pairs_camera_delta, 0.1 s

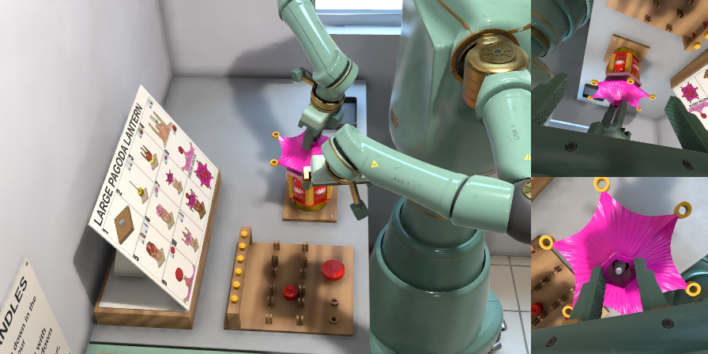R 104 -86 1533, -17 59 79, 54 -61 58, 33. L 138 10 1301, 1 23 97, -100 6 0, 110. Base. Camera 1220, -5 -71 -70

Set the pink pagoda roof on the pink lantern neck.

R: position x=+0 y=+5 z=+4 rotation rx=-0.1 ry=+0.0 rz=+0.0 grip=-33 | L: rotation rx=+0.0 ry=+0.0 rz=+0.1 | base forward=+0 left=+0 turn_left=+0.0
